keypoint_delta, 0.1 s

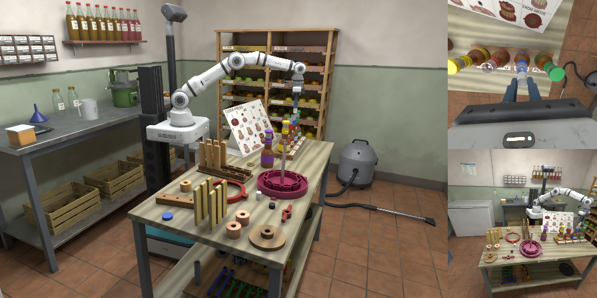R 442 382 1756, 0 100 0, 29 0 96, 21. Base. Camera 647, 0 35 93, 100 0 0

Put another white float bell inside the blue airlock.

R495516501501500505498500497 B500500500
